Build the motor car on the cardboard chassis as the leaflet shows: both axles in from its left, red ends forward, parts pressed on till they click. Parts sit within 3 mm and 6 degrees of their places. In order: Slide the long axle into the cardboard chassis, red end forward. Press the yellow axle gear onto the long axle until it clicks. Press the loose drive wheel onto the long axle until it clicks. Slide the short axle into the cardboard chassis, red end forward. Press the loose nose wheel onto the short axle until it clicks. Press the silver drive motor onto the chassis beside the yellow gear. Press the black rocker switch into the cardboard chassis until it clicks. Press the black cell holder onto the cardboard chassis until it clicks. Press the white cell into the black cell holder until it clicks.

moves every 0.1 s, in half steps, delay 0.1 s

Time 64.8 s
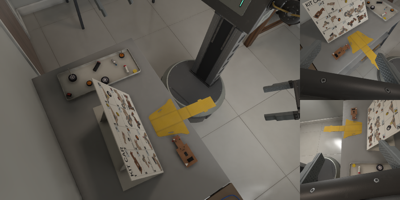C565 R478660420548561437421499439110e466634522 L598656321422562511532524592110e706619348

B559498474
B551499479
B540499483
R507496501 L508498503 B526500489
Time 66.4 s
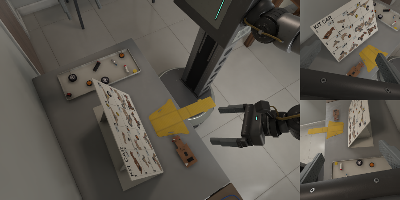C565 R450660414542561433416499446110e448634516 L560655304424562518540524588110e671619321

R487530495503508501497 L515528509497500499497
R478552494503514501500 L523548514497502499500
R470570491503518503500 L524568516497506499500e522570495
R462588488505524502497 L515588515500512500497e512566493
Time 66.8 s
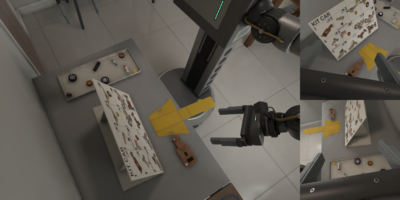C565 R447666413538562431413499451107e447637517 L562661305424563517541525588107e673625320

R456596484505526502500 L503600512505516502500
R452604485505528502497 L494608507509522501497
R453606487505528502500 L489610505511526500500e452638464
R453604487505528502497 L486610502513528499497e432642464
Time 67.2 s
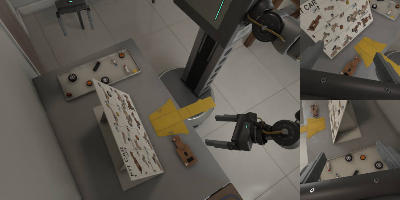C565 R440682411527565429407500464101e447646517 L564678308425562525548524584101e672641317

R454604485505528502500 L482608503514530496500
R453602487504528500497 L484608509511528491497e415578469
R454604489504528500500 L487608510510528487500e419542474
R454604489504528500497 L491610508504526485497e422522475
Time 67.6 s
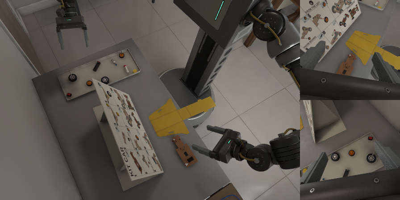C565 R430707408511568427401500485095e447657515 L560703308435560547567514573095e657665311

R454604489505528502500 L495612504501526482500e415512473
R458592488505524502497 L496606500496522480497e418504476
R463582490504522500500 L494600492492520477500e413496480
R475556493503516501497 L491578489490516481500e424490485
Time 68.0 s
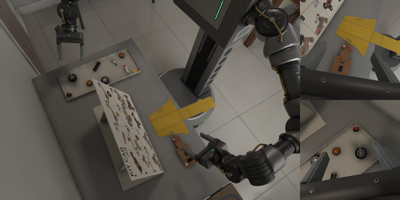C565 R420728406497571429400500504089e448666510 L558726309452565559580505560089e640668306

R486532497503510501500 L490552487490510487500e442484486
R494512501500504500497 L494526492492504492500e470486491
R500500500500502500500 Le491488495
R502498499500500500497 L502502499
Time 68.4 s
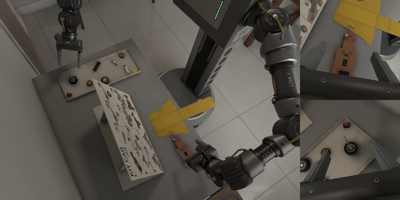C565 R416736405492572431401500512083e449671507 L556737307464573558585500553089e628666304

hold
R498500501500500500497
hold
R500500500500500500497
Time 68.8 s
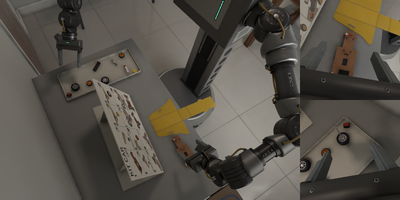C565 R417736405492572431401500512077e449671507 L557738307464573558585500553089e628665303

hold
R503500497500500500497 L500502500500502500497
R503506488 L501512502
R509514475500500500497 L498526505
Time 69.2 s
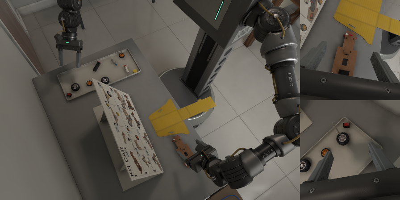C565 R417736405492572431401500512071e449671507 L557738307464573558585500553089e628665303

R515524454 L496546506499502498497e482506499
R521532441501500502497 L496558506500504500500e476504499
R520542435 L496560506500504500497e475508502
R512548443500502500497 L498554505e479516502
